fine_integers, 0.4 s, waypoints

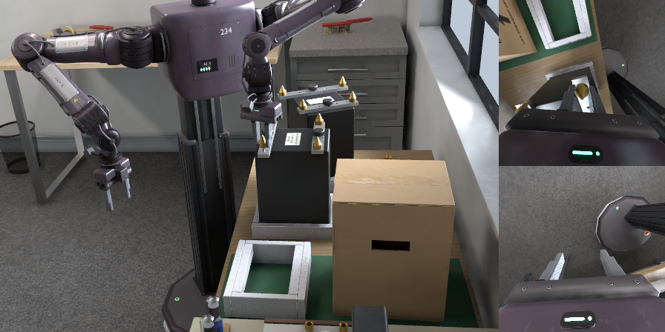R 179 -369 890, 0 1 -100, -63 77 0, 70. L 326 50 1044, 0 0 -100, -78 -63 0, 25. Base. Camera 1831 -561 1790, -84 31 -45, 38 92 -7
17873,-36891,88996,-10535,29544,71,7012,32648,4964,104374,28341,-13534,-54,2481,0,0,0

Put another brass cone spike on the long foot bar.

17884,-36882,88998,-10535,29538,67,7012,32747,5088,103217,28337,-13553,-49,0,1,-3,0
